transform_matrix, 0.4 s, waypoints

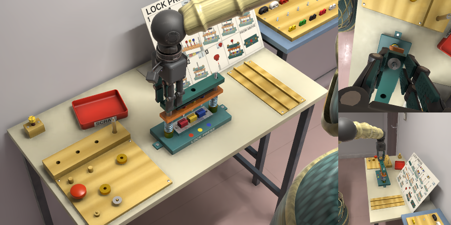R 693 -95 170, 0 0 -100, 100 1 0, 32. Base. Camera -97 509 1117, 56 -43 -71, -61 -79 0
matrix: -0.007 1.000 0.001 0.693 1.000 0.007 0.000 -0.095 0.000 0.001 -1.000 0.170; gripper: 0.032
base: 0.000 0.000 0.000

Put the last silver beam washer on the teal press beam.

matrix: -0.008 1.000 0.002 0.689 1.000 0.008 -0.002 -0.085 -0.002 0.002 -1.000 0.199
